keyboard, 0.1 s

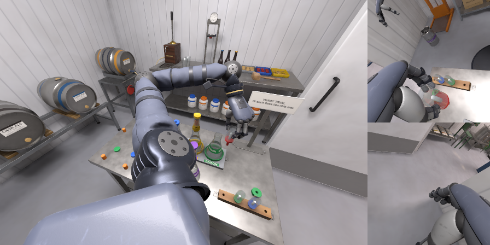R 496 352 -196, 0 100 0, 96 0 27, 96, tips 15 -12 123, 21 106 124, 4 106 125, -13 107 122, -28 104 102. L 190 343 342, 1 100 -1, -35 1 94, 30, tips 15 -24 124, 24 -68 126, 7 -70 125, -10 -42 56, -22 -42 51. Head 75 41. Camera 693, 0 66 76, 100 0 0

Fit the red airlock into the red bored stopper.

L> a18 r4 w16 q2 x15
